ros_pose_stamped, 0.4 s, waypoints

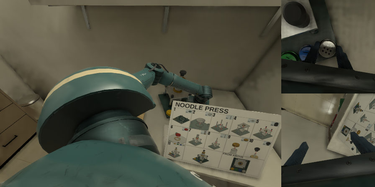R 407 -90 360, 0 0 -100, 0 100 0, 110. L 579 356 43, 25 23 -94, 70 -72 1, 42. Base. Head 66 42. Camera 63 77 589, 30 69 -66, 92 -40 0
right_pose: {position: {x: 0.4072, y: -0.0905, z: 0.3595}, orientation: {x: 0.001, y: 1.000, z: 0.000, w: 0.000}}
right_gripper: {position: 0.1100}
left_pose: {position: {x: 0.5787, y: 0.3560, z: 0.0429}, orientation: {x: -0.912, y: -0.372, z: -0.160, w: 0.060}}
left_gripper: {position: 0.0422}
base: {forward: 0.0000, left: 0.0000, turn_left: 0.000}
head: {pan: 1.159, tilt: 0.726}

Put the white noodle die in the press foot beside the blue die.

right_pose: {position: {x: 0.4071, y: -0.0906, z: 0.3608}, orientation: {x: 0.001, y: 1.000, z: 0.000, w: 0.000}}
left_pose: {position: {x: 0.5787, y: 0.3560, z: 0.0379}, orientation: {x: -0.913, y: -0.370, z: -0.163, w: 0.057}}
left_gripper: {position: 0.0322}
base: {forward: -0.0004, left: 0.0004, turn_left: 0.000}
head: {pan: 1.156, tilt: 0.726}
